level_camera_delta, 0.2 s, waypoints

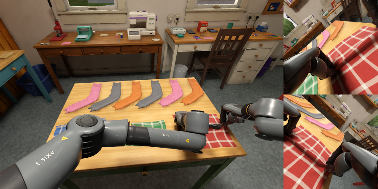R 397 524 398, 0 100 0, -15 0 99, 0, tips 15 34 123, 23 47 124, 6 46 123, -14 43 56. L 201 556 384, 1 100 2, 4 2 -100, 0, tips 16 -36 124, 24 -50 125, 6 -49 124, -14 -42 57. Base. Head -5 41. Camera 689, 0 66 75, 100 0 0

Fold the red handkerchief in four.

R499490507t504519494i499491496m500493496r500500500 L496489500500500500500t503477491i499512495m500509495r500500500 B500500500
